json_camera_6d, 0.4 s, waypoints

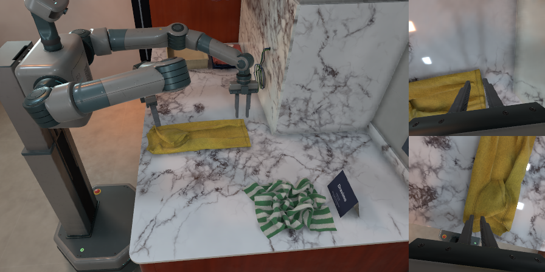R -219 -64 1424, 15 81 57, 22 53 -82, 19. L 183 -104 1480, 2 87 49, 100 -5 4, 38. Base. Camera 959, -1 -75 -66
{"right": {"position": [-0.219, -0.064, 1.424], "rotation": [0.964, -0.246, 0.102, 0.222, 0.535, -0.815], "gripper": 0.019}, "left": {"position": [0.183, -0.104, 1.480], "rotation": [-0.059, -0.491, 0.869, 0.998, -0.046, 0.042], "gripper": 0.038}, "base": [0.000, 0.000, 0.000]}

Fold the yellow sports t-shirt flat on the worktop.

{"right": {"position": [-0.213, -0.076, 1.406], "rotation": [0.964, -0.243, 0.105, 0.223, 0.533, -0.816], "gripper": 0.019}, "left": {"position": [0.183, -0.104, 1.479], "rotation": [-0.058, -0.491, 0.869, 0.998, -0.046, 0.041], "gripper": 0.038}, "base": [0.000, 0.000, 0.000]}
